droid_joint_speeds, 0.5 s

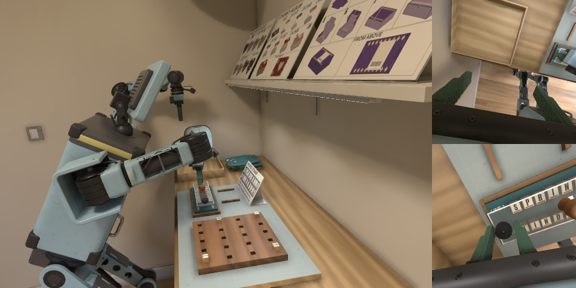R joints 132 -9 -97 84 103 -83 102, 412 134 79, 0 0 -100, -18 -98 0, 34. L joints 37 134 16 104 139 -98 21, 358 394 351, 0 0 -100, 0 -100 0, 110. Torso joints 365. Base. Camera 326 -1093 554, 14 96 -24, 98 -16 -8

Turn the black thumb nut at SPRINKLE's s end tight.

[-0.11, 0.01, 0.11, 0.00, -0.13, -0.12, -2.04, 0.69, 0.00, 0.00, 0.00, 0.00, 0.00, 0.00, 0.00, 0.00, 0.002, 0.000, 0.000, 0.000]
